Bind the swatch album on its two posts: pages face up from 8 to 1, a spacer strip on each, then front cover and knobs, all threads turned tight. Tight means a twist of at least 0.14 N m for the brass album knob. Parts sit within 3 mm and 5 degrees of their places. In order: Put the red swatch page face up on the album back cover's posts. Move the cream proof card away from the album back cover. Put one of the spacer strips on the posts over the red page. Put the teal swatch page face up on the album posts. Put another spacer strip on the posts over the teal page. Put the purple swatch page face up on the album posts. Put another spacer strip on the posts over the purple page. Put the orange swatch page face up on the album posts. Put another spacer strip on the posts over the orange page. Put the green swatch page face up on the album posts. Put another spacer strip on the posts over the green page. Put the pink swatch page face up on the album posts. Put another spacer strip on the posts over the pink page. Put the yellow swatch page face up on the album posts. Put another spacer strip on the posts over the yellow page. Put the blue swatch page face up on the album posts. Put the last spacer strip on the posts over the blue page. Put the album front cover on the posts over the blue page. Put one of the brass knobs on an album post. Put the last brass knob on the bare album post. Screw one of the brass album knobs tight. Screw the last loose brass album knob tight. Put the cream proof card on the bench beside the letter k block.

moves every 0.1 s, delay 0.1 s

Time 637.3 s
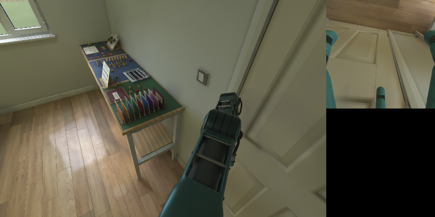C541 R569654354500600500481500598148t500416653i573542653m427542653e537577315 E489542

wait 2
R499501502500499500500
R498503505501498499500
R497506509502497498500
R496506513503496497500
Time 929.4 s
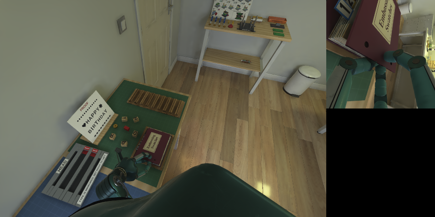C551 R481675311567552553573441465001t500494650i513507652m495503651e500647227 E448552

R501503500t500502497i486492493m506496493
Rt500489502i501501500m491505501
Rt500488502i503502501m489506501
Rt500487503i503502501m488507502
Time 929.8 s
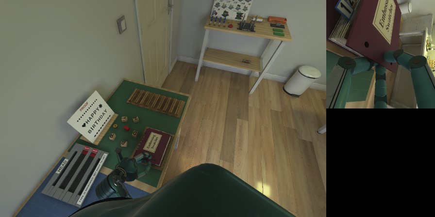C551 R481676310567552553573441465005t500491650i514508652m493504651e500647227 E448552

Rm491505502
Rt500492502m497501500
Rt500492503m501500500
Rt500491503
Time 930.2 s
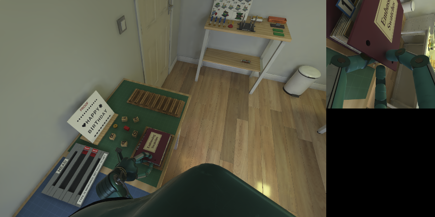C551 R481676310566554551574441467020t500485651i517510653m482510653e500647227 E448552

Rt500491504
R501502500
R497502493500500500500t500490504
R494500486t500490504i499500500
R493491489t500495502
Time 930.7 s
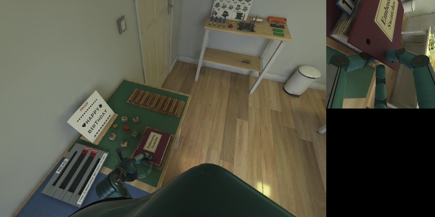C551 R480676309566555551574442467023t500481652i518510653m484509653e500647227 E448552

R493482497t500504499i497498499
R494483502t500506498
R496491503t500506498
R499497505
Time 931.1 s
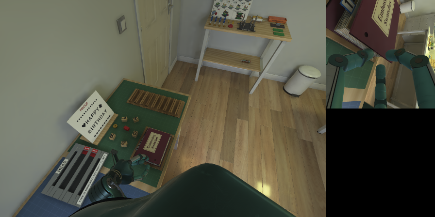C551 R478671306566555551574442467023t500479653i516509653m484509653e500648229 E448552

R501499506
R502500505
R502500504
R501500504
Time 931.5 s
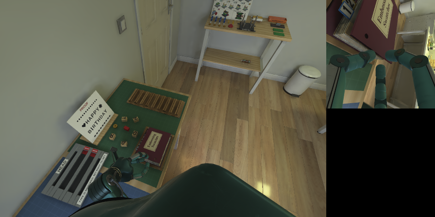C552 R478670308566555551574441467021t500481653i516509653m484509653e498648229 E448552

R501500504
hold
R500499500
R499494497
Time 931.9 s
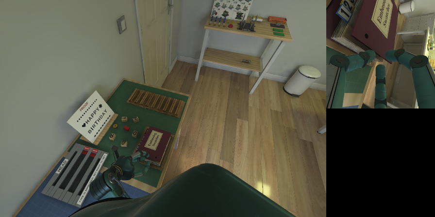C552 R478670309566555551574441467021t500481652i516509653m484509653e498648230 E448552

R498490496
R499492497
hold
hold
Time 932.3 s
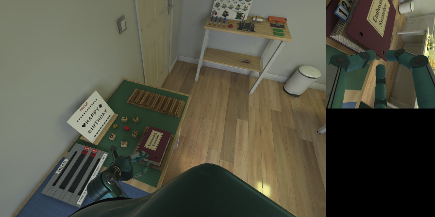C551 R478667308566555551574442467020t500482652i516509653m484509653e498648230 E448552

R500500500
R500500500500500501500t500503500i497498500m503498500
R503500504498502508500t500505500i495497500m505497500
R507501509496505515500
R508500513496506518500t500505500i495497500m505497500
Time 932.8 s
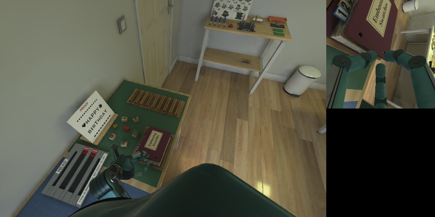C551 R479667309563560549577446466014t500485652i513507653m486508653e497648230 E448552

R508501513496506519500t500503499i496497498m504497498
R508501512496506519500t500511494i485492491m515491491
R508501511496506517500t500502499i497498498m503498498
R506503507498503511500t500508496i490494494m510494494
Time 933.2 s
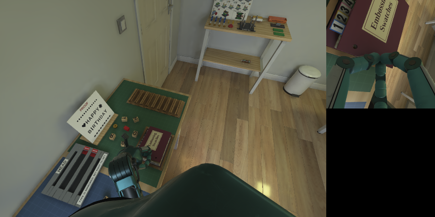C552 R482668314548578539586467462000t500491650i506504650m493504650e493648231 E448552

R503505504499501504500t500501500i497498499m503498499
R500507501t500500501i499499500m501499500
R499506500t500499501
R500504498t500498501i501501501m499501501
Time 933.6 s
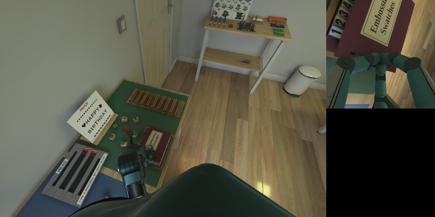C552 R482671316544582537587471460001t500490651i507504651m493504651e491649232 E448552

R500502497t500503499i495497498m505497498
R500502497t500499501i502501501m499501501
R500502497t500499502
R500502497t500498502
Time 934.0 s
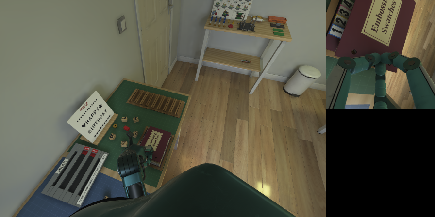C552 R482671315544582537587472460001t500491651i508504652m492504652e492648231 E448552

R500502497t500498502
R500498498t500497501
R500494499
R499494500t500497501
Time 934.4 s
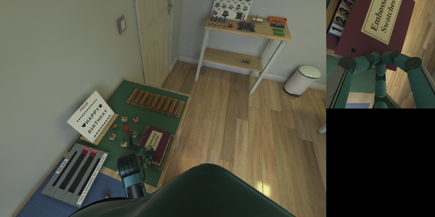C551 R482670315544582537587471460004t500490653i509505652m492505652e492648231 E448552

Rt500500499
hold
Rt500501499
R500500501t500501500
R501502503
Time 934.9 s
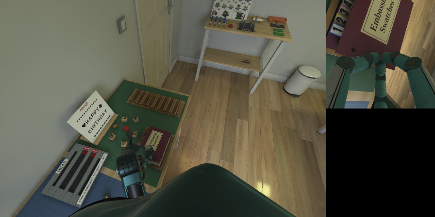C551 R482669315544582537587471460004t500489652i509505652m492505652e492648232 E448552

R502505504
R501507503
R500506501
R500504499
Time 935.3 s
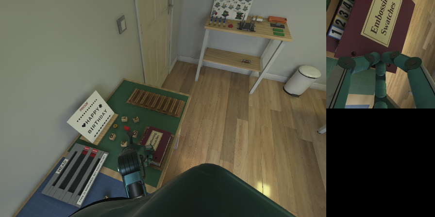C552 R482671316544582537587471460003t500491652i509505652m492505652e491649232 E448552

R500503498
R500503497t500498501
R500504496m499501501
hold
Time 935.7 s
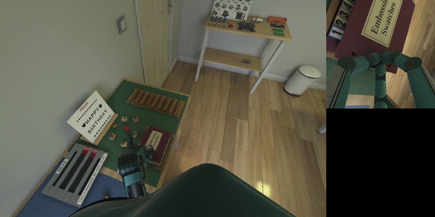C552 R482671316544582538587472460002t500491652i509505652m492505652e492648231 E448552

R500504495m498501501
Rt500497502
hold
Rt500499501
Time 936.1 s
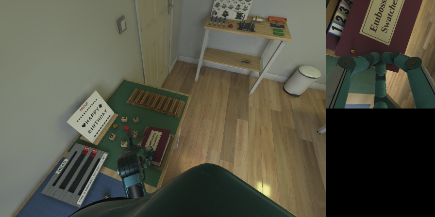C551 R482672315544582537587471460004t500489653i509505652m492505652e492648230 E448552

hold
R501500500t500500499
R502498501
R504497502
R505497503
R506499503
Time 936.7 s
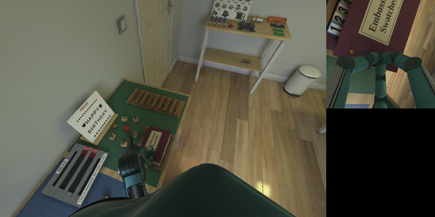C551 R483671315544582537587471461005t500489652i509505652m491505652e492648231 E448552

R505502502t500501500m501500500
R502505500
R500505498
R500503497m499501501
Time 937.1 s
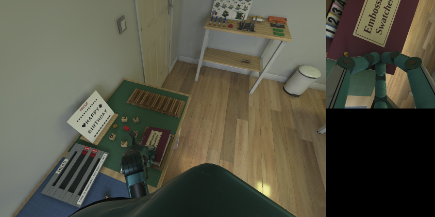C552 R485672316544582537587471460003t500490652i509505652m492504652e492648230 E448552

R500502497
R500500498
R499499498
R499498498
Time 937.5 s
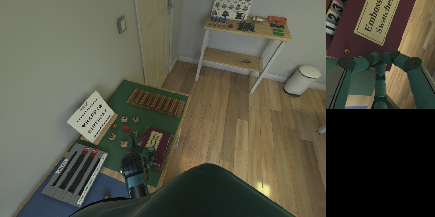C552 R485672315544582537587471460004t500490652i509505652m491505653e492648229 E448552

R496493499
R493489501
R494491503
hold
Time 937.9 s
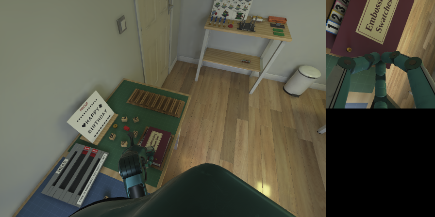C551 R483670314544582537587471461004t500490652i509505652m491505653e492648231 E448552

hold
R500500499
R501501503
R505507525
